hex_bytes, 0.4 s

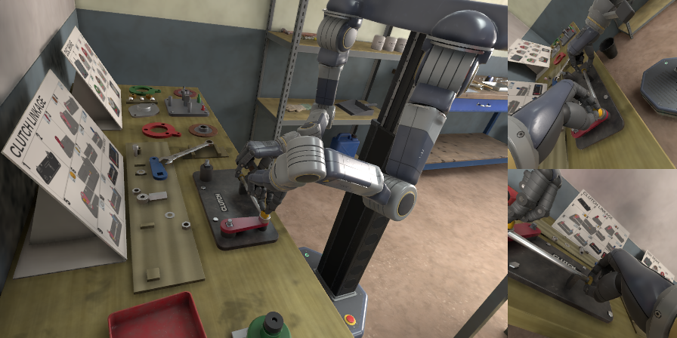R 37 483 760, -51 84 -19, -79 -54 -29, 6, tips 15 31 124, 16 60 125, 7 43 73, -10 40 65, -21 39 58. L 102 456 588, -1 100 2, 35 2 -94, 0, tips 15 -41 123, 24 -55 126, 6 -53 122, -10 -41 60, -22 -41 54. Base. Camera 527, 8 51 85, 99 -15 0

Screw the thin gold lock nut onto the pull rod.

804814809B51806811FFF8028327EE8097CA7EB8018027E18008007DF80F80D7E1800800800800800800FF4800800800800800800800800800800800800800800800800800800
